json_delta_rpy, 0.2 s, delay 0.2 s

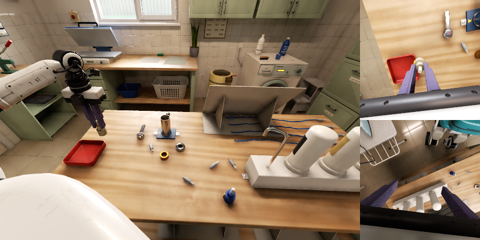R 418 -268 480, 0 0 -100, 0 100 0, 128. L 313 595 150, 1 0 -100, 51 -86 0, 23. Head 35 38. Camera 140 50 531, 64 45 -62, 58 -82 0

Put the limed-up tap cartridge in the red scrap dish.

{"left": {"position": {"x": -27.3, "y": 18.5, "z": -6.7}, "rotation": {"roll": 0.0, "pitch": -0.1, "yaw": -4.0}, "grip": 0.09}}
